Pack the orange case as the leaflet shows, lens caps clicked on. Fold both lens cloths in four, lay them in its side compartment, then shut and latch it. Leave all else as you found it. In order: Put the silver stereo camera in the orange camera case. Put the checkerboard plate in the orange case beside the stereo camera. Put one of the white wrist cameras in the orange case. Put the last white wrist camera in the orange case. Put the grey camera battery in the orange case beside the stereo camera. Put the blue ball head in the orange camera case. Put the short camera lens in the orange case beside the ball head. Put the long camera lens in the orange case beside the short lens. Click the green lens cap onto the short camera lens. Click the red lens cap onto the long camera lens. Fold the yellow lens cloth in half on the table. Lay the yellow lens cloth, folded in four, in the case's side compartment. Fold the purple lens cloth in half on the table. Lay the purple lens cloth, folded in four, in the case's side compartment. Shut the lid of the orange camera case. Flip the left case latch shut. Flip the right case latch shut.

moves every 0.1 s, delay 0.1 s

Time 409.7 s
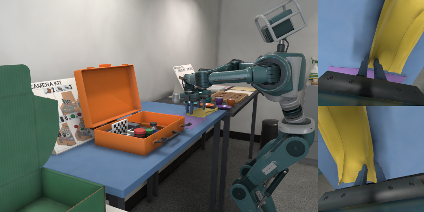C512 R574598710502600499413503550022e636528748 L550597676503600498587496450017e558535602

R502503499500500499495 L503503498500500500495
hold
R502503500500500499495 L501503499499500499497
hold
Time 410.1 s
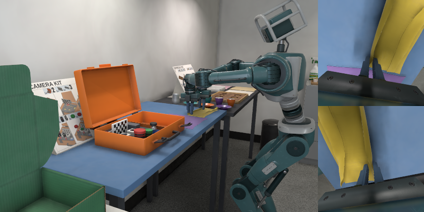C512 R575598709503600499413503550015e636528748 L550597675502600499587497450011e558535602

R501503500500500500497 L501503499500500499497
hold
R501503500500500499497
hold
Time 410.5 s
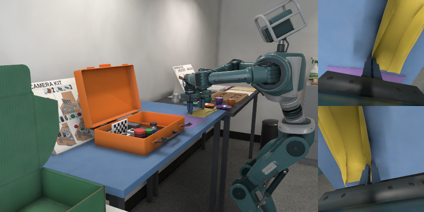C512 R575598709502600499413502549006e636528748 L550597675503600499587497450003e558535602

L501503499499500500497
hold
hold
R501498499500500500505 L502497498500500500505
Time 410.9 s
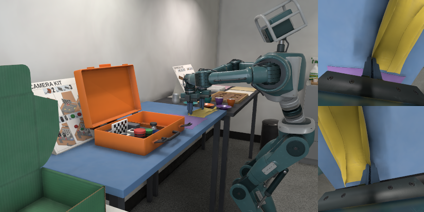C512 R575598709503600499413503549002e636528748 L550597675502600498587497450002e558535602

R502492499500500501500 L502491498
R502483499 L502482498501499501500
R503475498500500502500e504484503 L504475497e498494496
R505473497 L507473496500500501500e498484494
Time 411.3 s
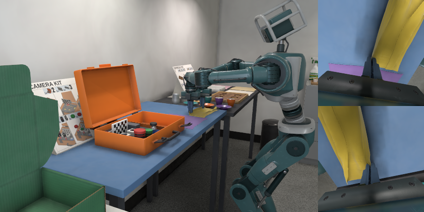C512 R575594709502600499413502549002e637527749 L551593675502600499587498451003e557533600

R508473495 L510474494500500501500
R511474493500501500500 L512474492
R513475492 L515476490
R513475492 L515475491
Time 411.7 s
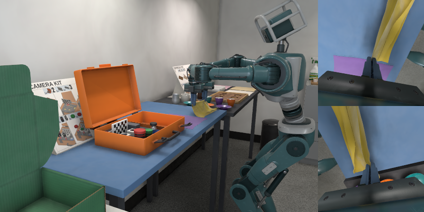C512 R579582707500600499413500550002e639519751 L555581672500600500587500451003e556527597

R513475492 L514475491
R512475493 L513474492
R511474493 L512475493
R509477494 L510477494
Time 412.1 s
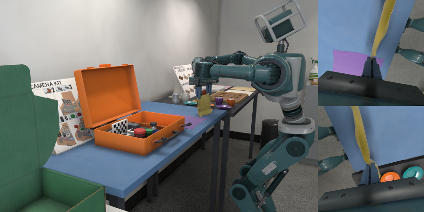C512 R585571704500600500413500550002e642514752 L562570668500600500587500451003e556522593

R507481495 L508481496e501487498
R505487497 L506486497
R503492499 L504491498
R502496499
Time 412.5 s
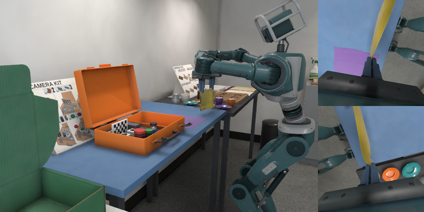C512 R588562702500600500413500550002e643510752 L566561666501600499587499451003e557517592

hold
R500500500
hold
hold
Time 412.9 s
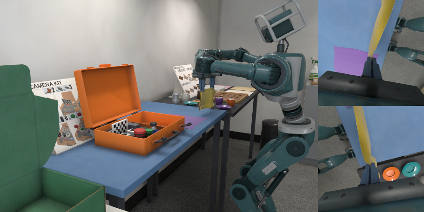C512 R589561701500600500413500550002e644509752 L566560666501600499587499451003e557516592

hold
hold
hold
hold
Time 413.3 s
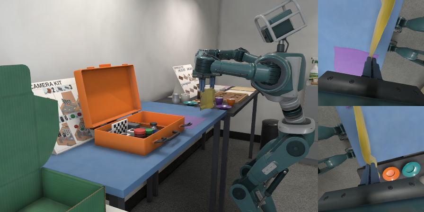C512 R589561701500600500413500550002e644509752 L566560666501600499587499451003e557516592

hold
hold
hold
hold
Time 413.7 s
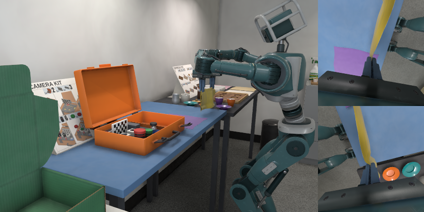C512 R589561701500600500413500550002e644509752 L566560666501600499587499451003e557516592

hold
hold
hold
hold
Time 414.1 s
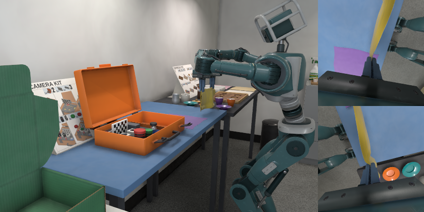C512 R589561701500600500413500550002e644509752 L566560666501600499587499451003e557516592

hold
hold
hold
hold
hold
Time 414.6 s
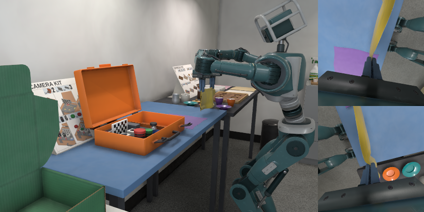C512 R589561701500600500413500550002e644509752 L566560666501600499587499451003e557516592

hold
R503501498 L503501498
R506503496 L506503496
R508506495 L508506494501501501500
R510510494500499500500 L510510493
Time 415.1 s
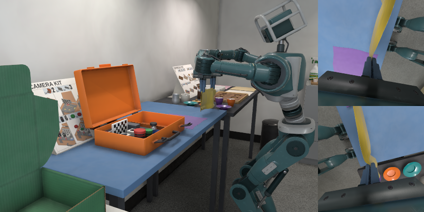C512 R590562701500600500413500550002e644509752 L567561665501600499587499451003e557517591

R509513494 L510513494
R505515497 L507515496
R497514502 L498514501
R489512507 L488512506
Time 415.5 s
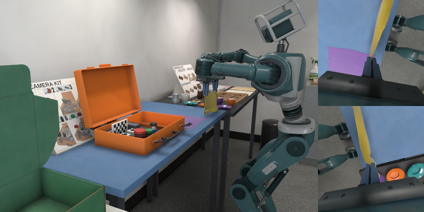C512 R593567699500600500413500549002e645512753 L571567663500600500587500450003e556519589

R485511509 L485511508
R485511509 L485511509
R485510509 L485510509
R486510509 L486510509
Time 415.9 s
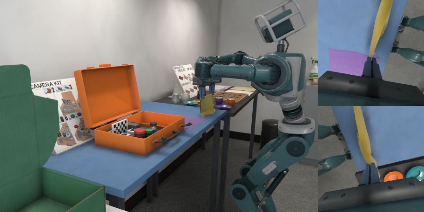C512 R588572702500600500413501549002e643515752 L565572666500600500587500450003e556522591

R487511508 L486511508
R487512508 L487512508
R487512508 L487513507
R488513508 L487513507
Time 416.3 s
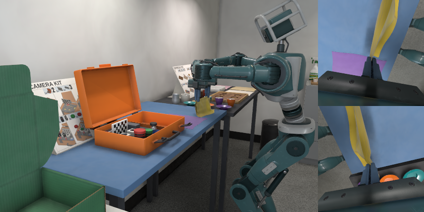C512 R581577705500600500413501549002e640518751 L559577670500600500587500450003e556525594

R488514507 L488514507
R489514507 L489514507
R489514507 L488514507e501502507
R489514507 L488514507
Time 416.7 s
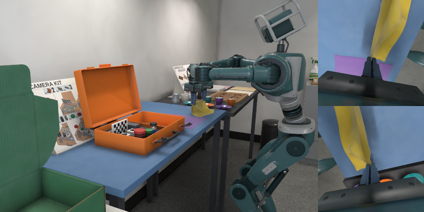C512 R576583708500600499413501549002e638521750 L554583673500600500587500450003e556528597

R489514507 L489514506
R488514507 L489515506
R488514507 L488514507
R489514507 L489514507
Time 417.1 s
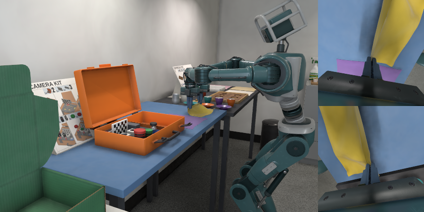C512 R571590711500600499413501549002e635525748 L549589676500600500587500450003e557530601

R491512506 L490512505
R493510505 L492510504
R494507504 L494508503
R496505502 L496505502
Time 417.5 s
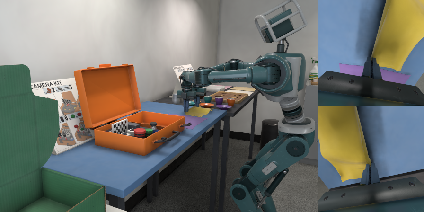C512 R566595714500600499413501549002e633528746 L544595678500600500587500450003e558533604

R498502501
L499500501
hold
L500500500
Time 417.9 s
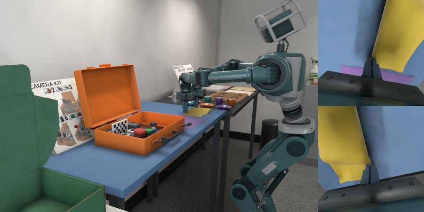C512 R565596714500600499413501549002e632529745 L543596679500600500587500450003e558534605

hold
R500502500 L500502500
R500504500 L500504500
R500505500 L500505500
R500504501 L500504500
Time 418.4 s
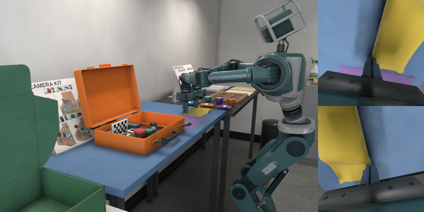C512 R565597714500600499413500549002e632529745 L543597679500600500587500450003e558534605

R498502502 L498502501
R496502503501500500534 L495502502500500500534
R494502504 L493502503
R493501505 L493502504
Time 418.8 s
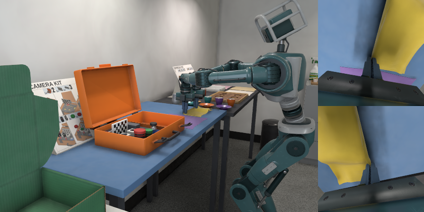C512 R564598715500600500413500549006e632529744 L542597679500600500587500450007e559535606

R494501504 L494502504
R494502503 L494502503
R493502504 L495502503
R492501505 L494502503
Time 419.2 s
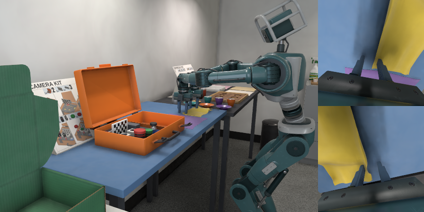C512 R561598717500600500413500549037e630530743 L539597681500600500587500450037e559535609

R491501505 L494502503
R492501505 L494502503
R495501503 L496502502
R497500501 L498501501
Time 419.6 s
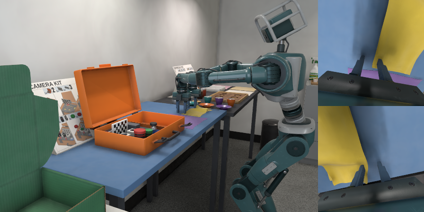C512 R558598719500600500413500549037e628530741 L537597682500600500587500450037e560535611

R498495500 L499495501
R499488500500501501500 L499489501
R500485500500503501500 L501486499500497500500
R500486500500505500500 L503486498500494500500
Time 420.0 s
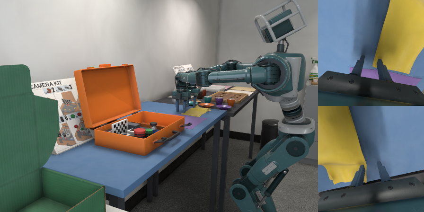C512 R557595719500600500413500550036e628529741 L537595683500600500587500450037e560534611

R500484500500509500500 L505483497500491500500
R500480500500513500504e501486501 L507480496500488500504e497488492
R500484500500515500500 L509484495500485500500e497489492
R500490499500515500500 L509491494500484500500
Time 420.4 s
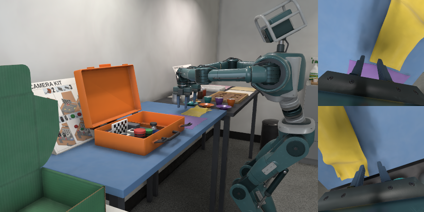C512 R557588719500600500421500561036e629525741 L539587681500600500593500462037e559530608

R500495499500515500500 L511495494499485500500
R500495500500515500500 L512495494500485500500
R501496500500515500500 L513496494500485500500
R500497499500516500500 L513497493500484499500
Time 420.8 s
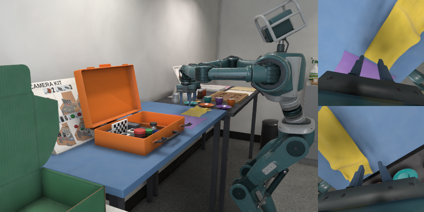C512 R558585719500600500437500578040e629523741 L544584679499600500599501485041e558528604

R500497499500516501500 L514498493500484499500
R501497499500515501500 L515499493500485500500
R501498499500515500500 L515498493500485500500
R501498499500515500500 L515498494500485500500e498495494
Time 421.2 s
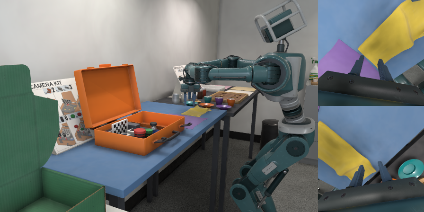C512 R558583718499600500458499591040e629522742 L550583676500600500600500510041e557528600

R500499498500515500500 L514499495499485500500
R501499498500515500500e499495499 L514499495499484500500
R500498498500515500500 L514498495500484499500
R501499498500515500500 L513500496500485500500
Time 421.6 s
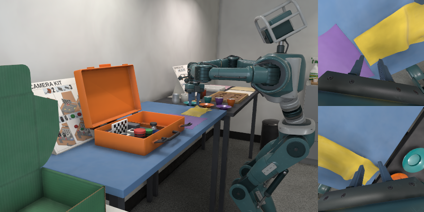C512 R558583718500600500480500598040e629521741 L556582673499600500594501533041e557527598

R501501498500516500500 L511501498500485500500
R500500497500516499500 L511500499501485501500
R499500494499515498500 L512500502502485502500
R499501490499514497500 L512500506502485502500
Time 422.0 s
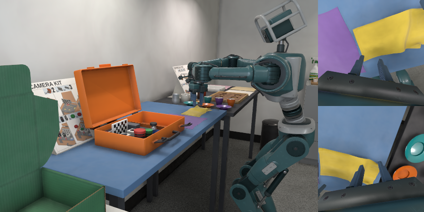C512 R558582717501600500505500600040e629520741 L562582672499600500584501554041e556527597

R497502487499514497500 L514501511502485502500
R495502483499515497500 L516502514503485502500
R494503480499515497500 L517502516503485503500
R494503478499515497500 L517502518503486503500
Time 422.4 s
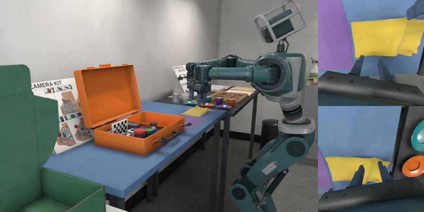C512 R557583711505600498527501596040e625521736 L568583676495600504569501572041e557527600

R494503480499513497500 L515502517502487502500
R494503483499510497500 L512502514502489501500
R496502488499507498500 L508502510501493501500
R498501493500505499500 L506502507501495501500
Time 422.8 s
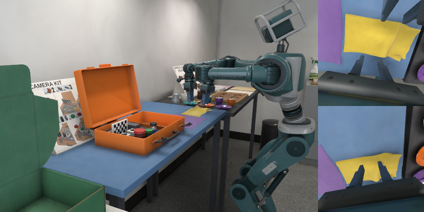C512 R554584702510599495546500589040e620523729 L575584684491599506553500585041e559528608

R499501497 L503501504
hold
hold
hold
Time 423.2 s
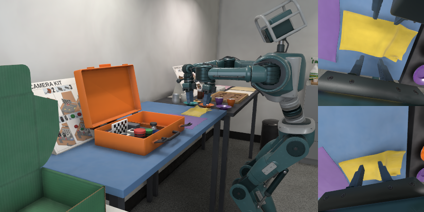C512 R554585700510599495550499587040e619523727 L576584686490599506550500587041e559528611

R503502498500500500495 L502502501500500500518
R506504496 L504505501
R508508494500500500495 L507508503
R509512493 L509510504
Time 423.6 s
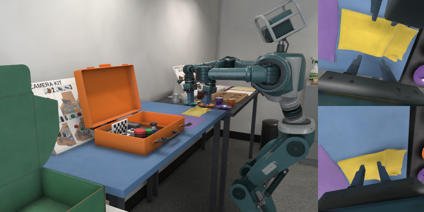C512 R556586699510599495550499587032e619523728 L577586686490599506550500587057e559529611

R509515493499500501500 L510512504
R507516494 L510513504
R504515497 L509511504
R502513499 L507509504
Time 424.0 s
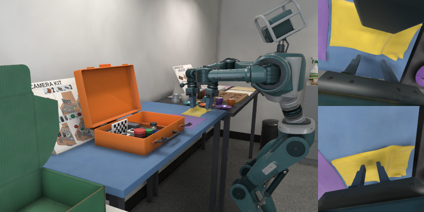C512 R559593696509599494550501587032e621526731 L582591688490599506549500587059e561532614

R502510499 L506507503
R501507500 L504504501
R500503500 L502502500
hold
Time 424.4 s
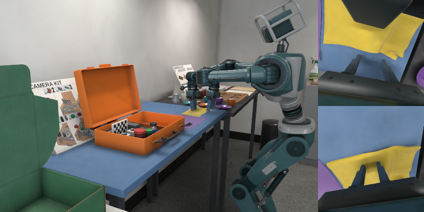C512 R560596696510599494550501587032e621528731 L584593689490599506549500587059e562534616

hold
R500500500
hold
R500501500
hold
R500501500
R500501500
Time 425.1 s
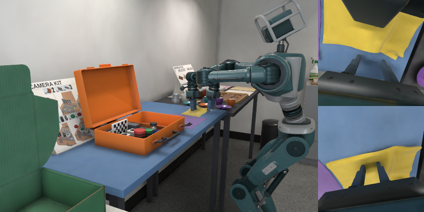C512 R560597696510599494550501587032e621528731 L584594689490599506550500587059e562534616

R500502500
hold
R499501501
R497501502
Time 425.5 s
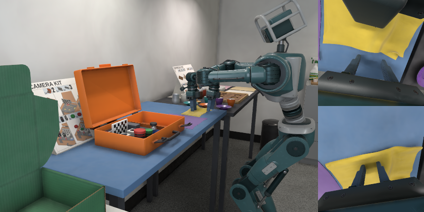C512 R560597696510599494550501587032e621529731 L584594689490599506550500587059e562534616

R496502502
R496502502
R496502502
R496502503
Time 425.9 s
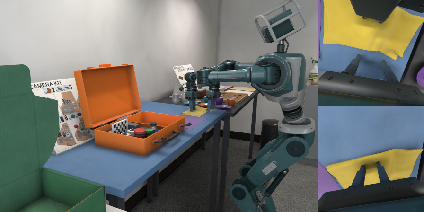C512 R558598697510599494550501587032e620529730 L584593689490599506550500587059e562534616

R496502503
R497502503
R498502502
hold
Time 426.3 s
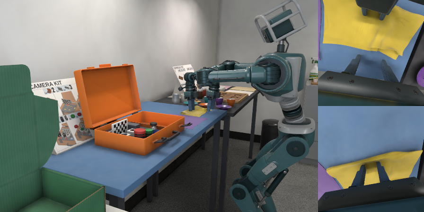C512 R557598698510599493550501587032e620529729 L584593689490599506550500587059e562534616

hold
L492500501502500503495
L485499502504500507500
L485499503504500508500
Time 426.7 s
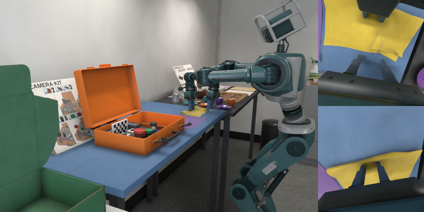C512 R557598698510599493550501587032e620529729 L582593689486599508550500587054e561534616

L488501505504501506500e499496498
L490506505e500499500
L492509503500500501500
L496507502
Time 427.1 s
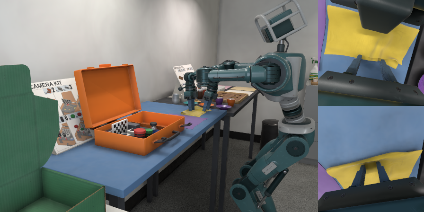C512 R557598698510599494550501587032e620529729 L577595691479597512550500587054e561532614

hold
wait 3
L501501500
L501502500
L501503500
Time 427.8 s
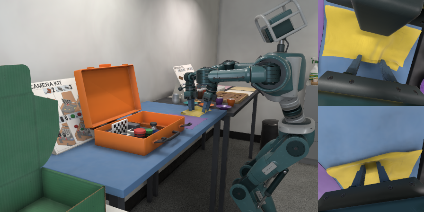C512 R556598698510599494550501587032e620529729 L576596691479597512550500587054e561533615

L500503500
L499502500
L499502501
L500502502
